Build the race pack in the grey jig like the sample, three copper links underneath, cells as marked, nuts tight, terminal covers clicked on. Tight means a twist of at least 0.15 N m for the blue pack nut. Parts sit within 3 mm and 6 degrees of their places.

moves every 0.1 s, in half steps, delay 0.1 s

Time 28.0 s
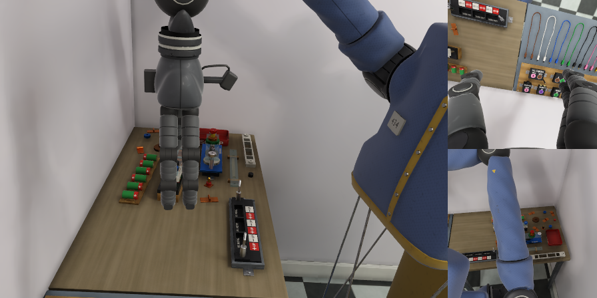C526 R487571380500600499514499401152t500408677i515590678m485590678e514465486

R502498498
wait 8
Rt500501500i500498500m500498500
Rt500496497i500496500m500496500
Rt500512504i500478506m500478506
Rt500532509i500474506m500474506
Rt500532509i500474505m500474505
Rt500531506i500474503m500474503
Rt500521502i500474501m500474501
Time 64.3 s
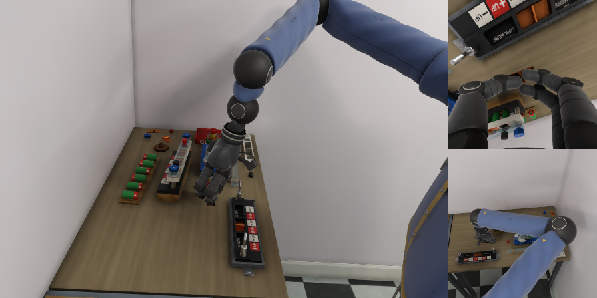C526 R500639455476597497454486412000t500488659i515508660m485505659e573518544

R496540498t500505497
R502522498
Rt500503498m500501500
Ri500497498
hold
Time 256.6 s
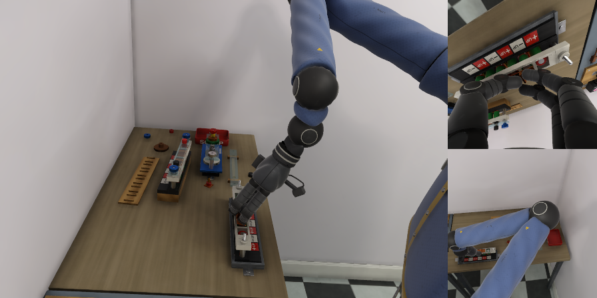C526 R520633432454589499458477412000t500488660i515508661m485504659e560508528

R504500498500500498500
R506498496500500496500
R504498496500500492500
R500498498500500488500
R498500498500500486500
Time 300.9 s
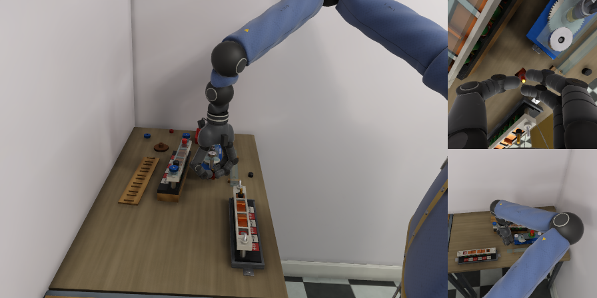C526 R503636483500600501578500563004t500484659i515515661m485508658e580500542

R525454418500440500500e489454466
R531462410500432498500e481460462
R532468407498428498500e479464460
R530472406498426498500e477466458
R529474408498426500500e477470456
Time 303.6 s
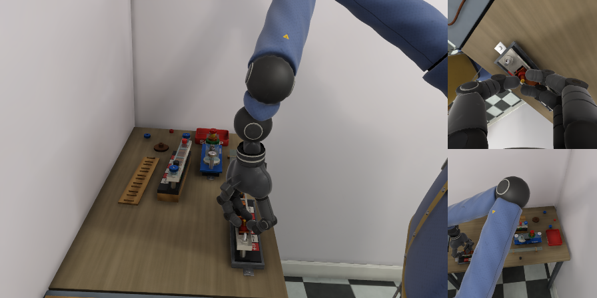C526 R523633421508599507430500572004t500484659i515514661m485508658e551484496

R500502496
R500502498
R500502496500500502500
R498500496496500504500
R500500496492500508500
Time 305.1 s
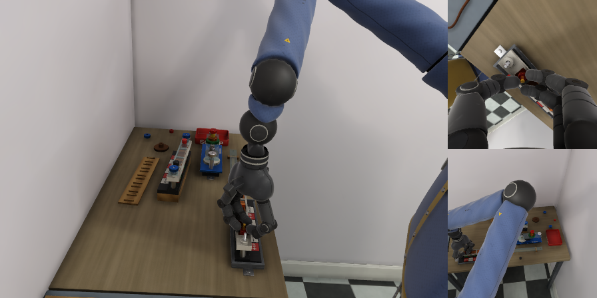C526 R523635421500600499430501572004t500484659i515514661m485508658e553487505

Rt500502499i500496497
Rt500500501i500499500
Rt500498500i500502500m500502500
Rt500497500i500503500m500503500
Rt500495499i500505500m500505500
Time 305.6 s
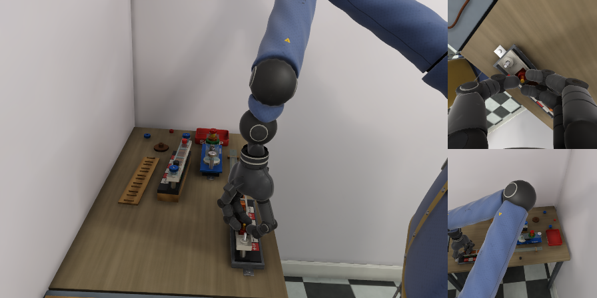C526 R523635421500600499430501572007t500482659i515516661m485509658e553487505

Rt500494500i500506500m500511501
Rt500496500m500510502
Rm500508502
Rm500504501
hold
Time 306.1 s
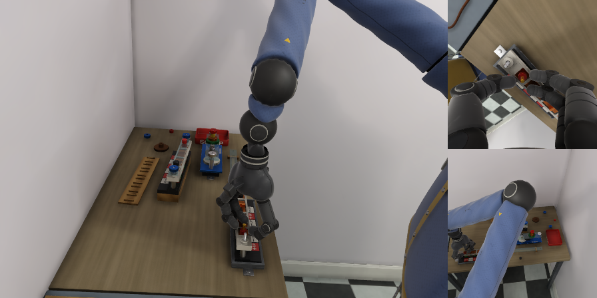C526 R523635421500600499430501572021t500477659i515521661m485520660e553487505

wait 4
R500484498t500493499i500508499m500508500
R500466498t500486502i500516504m500516505e518476502
R502446504500510502500t500484510i500523517m500523517e530464508
R502436514500520502500t500475518i500526517m500526517e542462523
R501438542500530502500t500474514i500519509m500520509
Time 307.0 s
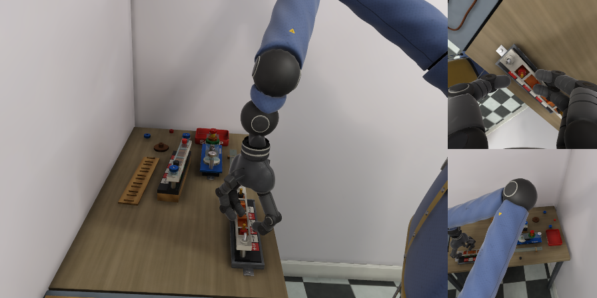C526 R523627422499600499434500575057t500462666i515541672m485541672e560480507

R505452570500542500500i500514503m500514503
R504470594500554502500
R504486608500562502500e573508585
R506494614500568504500e577514585
R506498612500572504500e577520583
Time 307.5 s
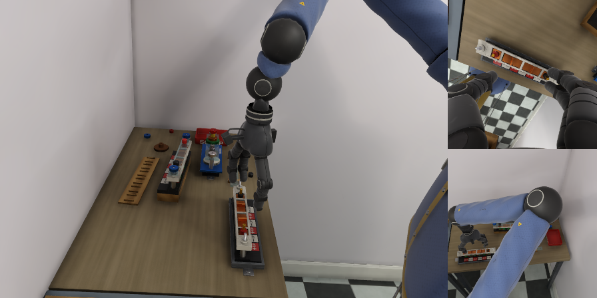C526 R524618446497600499477500597098t500439677i515559678m485559678e580479529

R506500608498574504500e577526577
R504500608498574504500e577528571
R504500606498574504500e577530567
R504500606498574504500e577532563
R506500608498574504500e579532559
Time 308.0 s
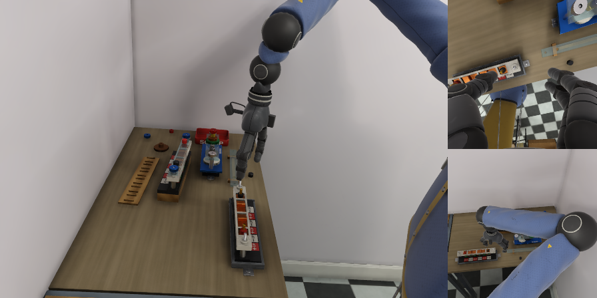C526 R525618477493600499547505588098t500439676i515560678m485559678e603486549

R506500608496574504500e579534555
R506500608496572504500e579536551
R506504612496570504500e577544549
R504512610496566504500e573572555
R504524602496558504500e563578551
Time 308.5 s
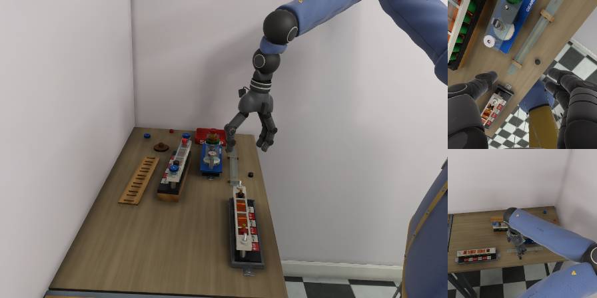C526 R527620509489599499592511537098t500439676i515560678m485559678e625499564

R505540580496548504500e541560533
R503546556498536502500
R502542526500524502500
R500528508500514502500
R500512498
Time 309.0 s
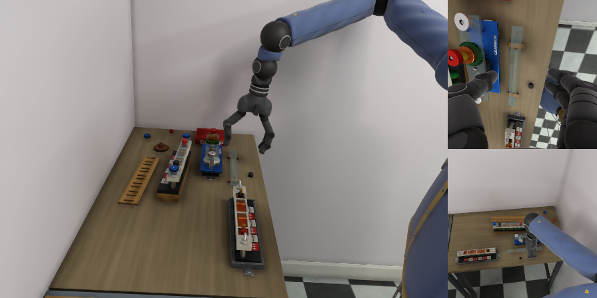C526 R527631526487599500599513501098t500439676i515560678m485559678e631510570

R500500498
hold
hold
hold
Rt500503500i500489500m500489500
Ri500493501m500494501
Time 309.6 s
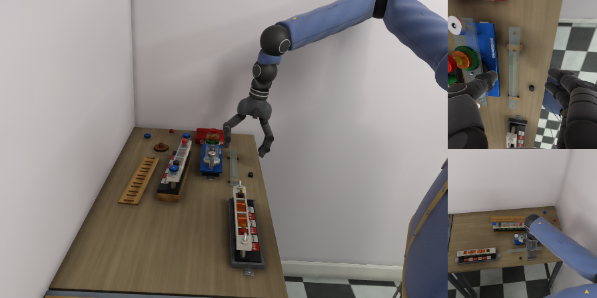C526 R528632527486599500599514500098t500439676i515559678m485559678e631511570

Ri500489500m500489500
Ri500489499m500489499
Ri500489499m500489499
Ri500490499m500490499
Ri500490498m500490498
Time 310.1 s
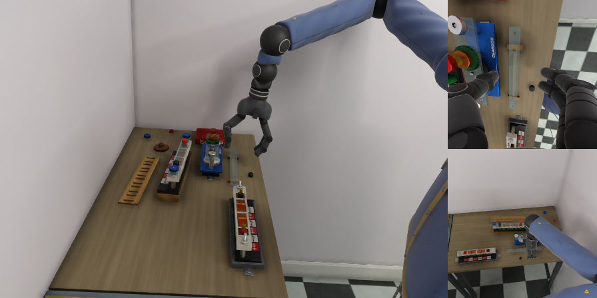C526 R527632527486599500599514500078t500442676i515543678m485542678e631511570

Ri500490498m500490498
Ri500490498m500490498
Ri500491498m500491498
Ri500491498m500491498
Ri500492499m500492499
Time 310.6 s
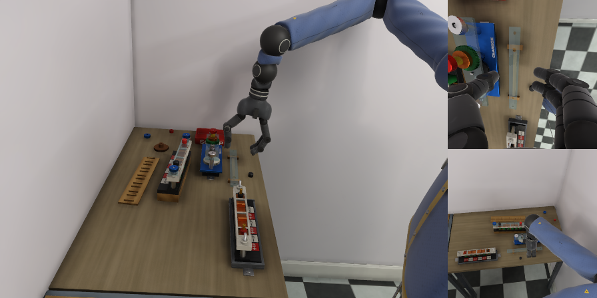C526 R527632527486599500599514500064t500442676i515528675m485528675e631511570

Ri500496501m500496501
Ri500493499m500493499
Ri500492498m500492498
Ri500492498m500492498
Ri500493498m500493498
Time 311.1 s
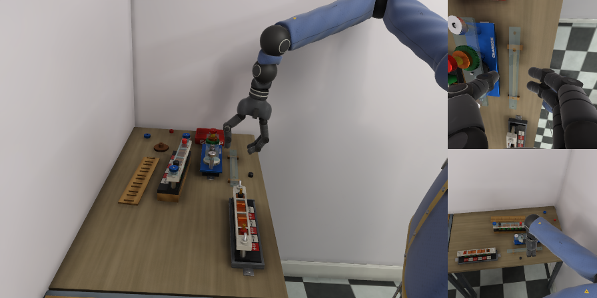C526 R527632527486599500599514500053t500442676i515517673m485517673e631511570

Ri500493498m500493498
Ri500493498m500493498
Ri500493498m500493498
Ri500493498m500494498
Ri500494498m500494498
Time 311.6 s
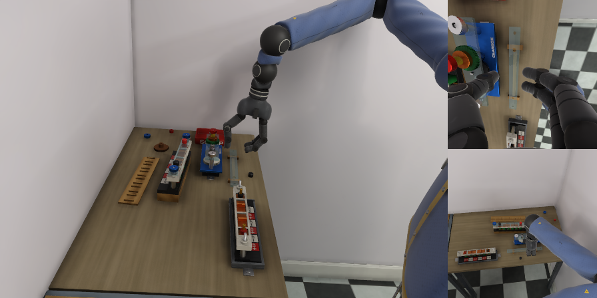C526 R527632527486599500599514500043t500442676i515507671m485507670e631511570

Ri500494498m500494498
Ri500494498m500494498
Ri500494498m500494498
R500498496i500495498m500495498
R500508496i500497499m500497499
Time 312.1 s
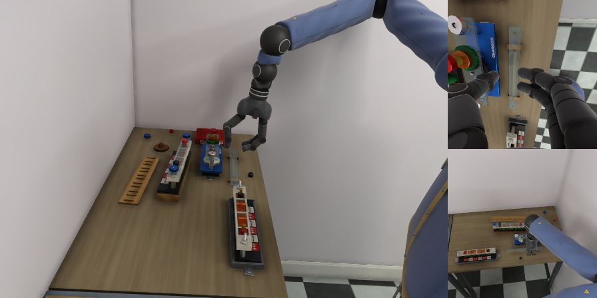C526 R527632527486599500599514500035t500442676i515499668m485499668e631511570

R502518498
R502528500500502500500
R502536500
R502532498
R502522498502500500500e498526508
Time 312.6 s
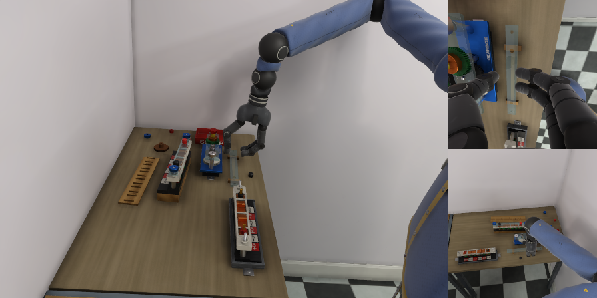C526 R528640527487599500599513499032t500442676i515496667m485497667e629515571

R500510498e498522506
R500500498
hold
hold
hold
hold
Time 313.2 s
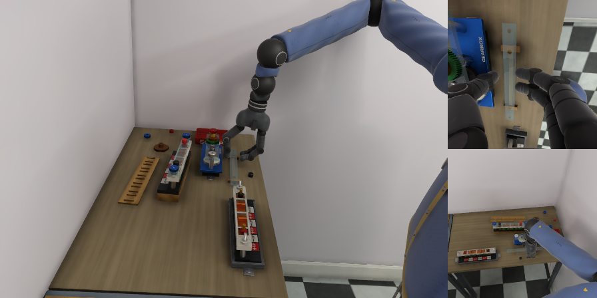C526 R528642527487599501599513499032t500442676i515496667m485497667e629517571

R500502496500500504500
R502506494500500506500
R502508494500500506500
R500506492500500508500
R502506492500500508500
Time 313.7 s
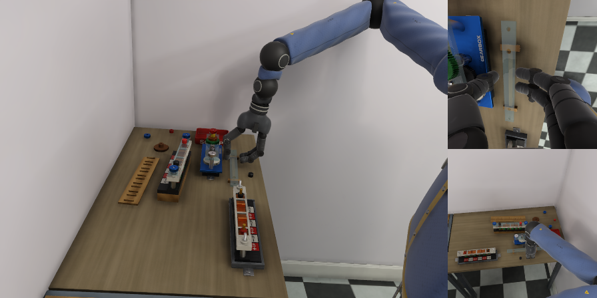C526 R527644526482598500598518499032t500442676i515496667m485496667e632520572

R502508496500500508500
R500508496
R500508494
R500508494
R502508496
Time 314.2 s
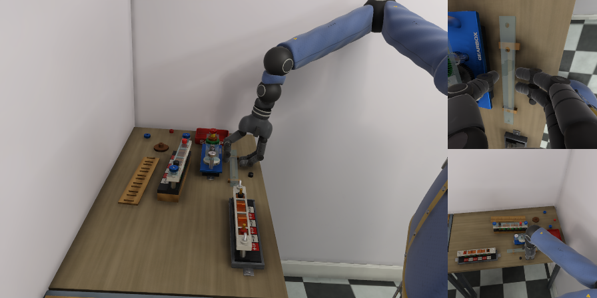C526 R527647525478598500598522499032t500442676i515496667m485496667e633523573

R502508496
R502508496
R500504496
R500500496
hold
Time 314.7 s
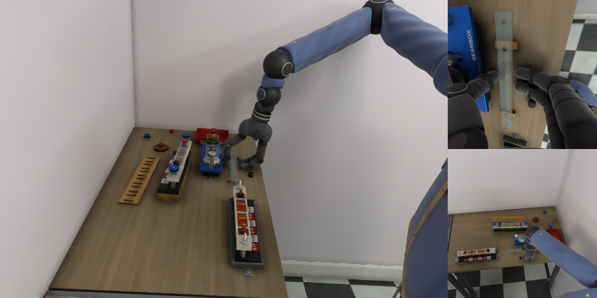C526 R527649525478598500598522499032t500442676i515496667m485496667e633524574

hold
Rt500502500i500498498m500498498
Rt500510500i500496496m500496496
Rt500510500m500496497
Ri500498498
Rt500505500
Rt500507500i500498499
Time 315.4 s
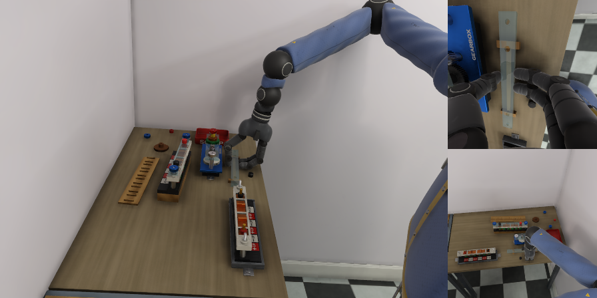C526 R527649525478598500598522499022t500449677i515494664m485493664e633524574

Rt500510500i500497499m500498499
Rt500512499i500496498m500497498
Ri500495498
Ri500494497m500496497
hold
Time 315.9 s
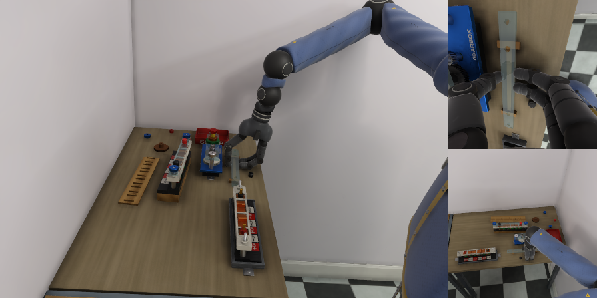C526 R528649525478598500598522499019t500451677i515493664m485493664e633524574

hold
hold
R500490498
R500480498
R500462498e510482498
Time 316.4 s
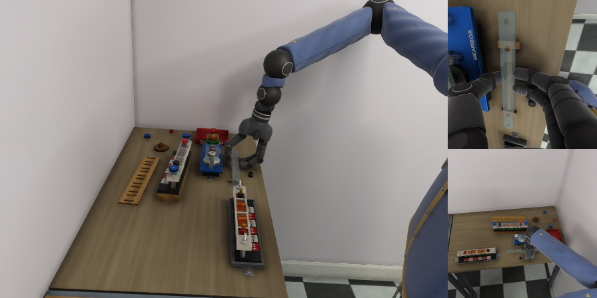C526 R527648525478598500598522499019t500451677i515492664m485493663e633523574

R500446496e512476496
R500432490e512470494
R498424480e508466492
R497426462e496464490
R495438440e478464486
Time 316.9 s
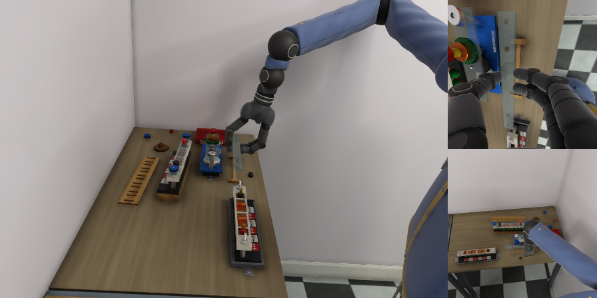C526 R527630520478598500598522499019t500451677i515492664m485493663e635514571

R491454416e456466481
R490468396e436470475
R488480386500498500500e424472471
R488490380e417478467
R490494376e411478461
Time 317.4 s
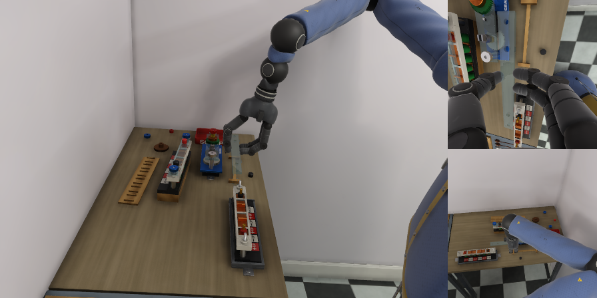C526 R524623496478598501598522500019t500451677i515492664m485493663e621505565

R490494376e407478452
R490494378498498500500e405480444
R490496378e407482442
R490498380
R490500384
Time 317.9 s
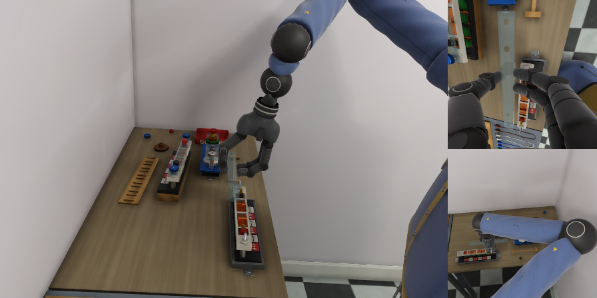C526 R521622459478598500598522500019t500451677i515492664m485493663e587496545

R492508404
R495516428500498500500e439508455
R499524462e464514477
R500524488e486520500
R502514498e498520510
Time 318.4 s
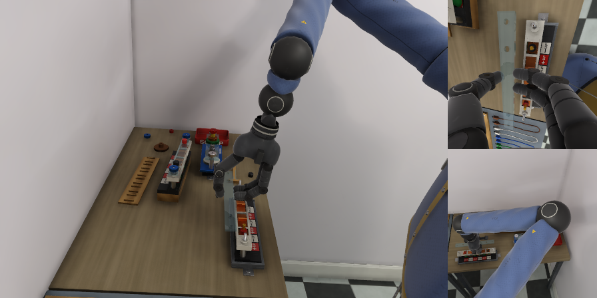C526 R519628443479598500598521501019t500451677i515492664m485493663e571498534

Re502512508
hold
hold
R500498498
hold
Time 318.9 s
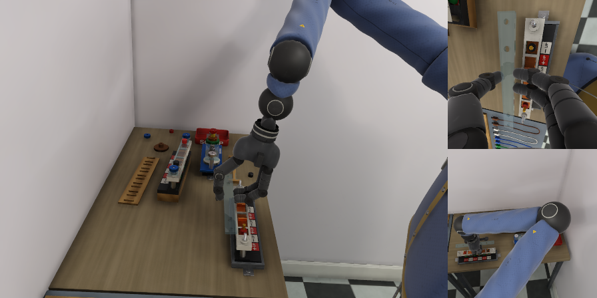C526 R519628443478598500598522501019t500451677i515492664m485493663e571499534

hold
hold
hold
R506498498
R510498498
R512498498
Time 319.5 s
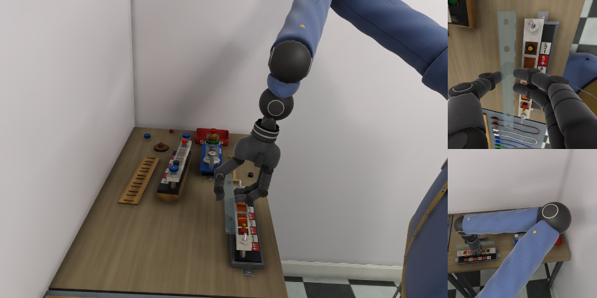C526 R520628443478598500598522501019t500451677i515492664m485493663e571499535

R512498498500502502500
R512498498
R512498498
R512498498
R512498498
